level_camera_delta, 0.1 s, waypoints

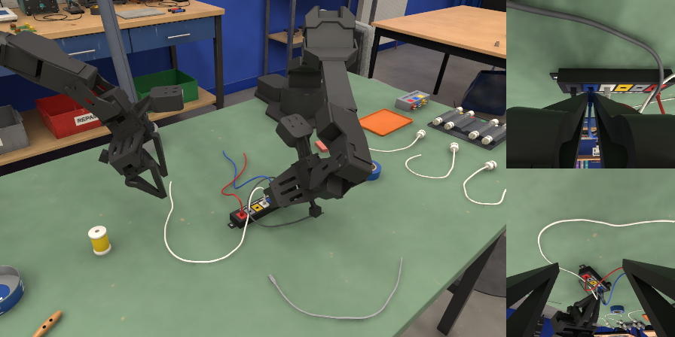R -150 372 510, 45 89 4, -17 5 98, 66. L 47 431 553, -49 68 55, -78 -6 -62, 5. Camera 1268, 1 56 83, 100 -1 0

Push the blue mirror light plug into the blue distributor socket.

R500500500499501500500 L500499500500500500495
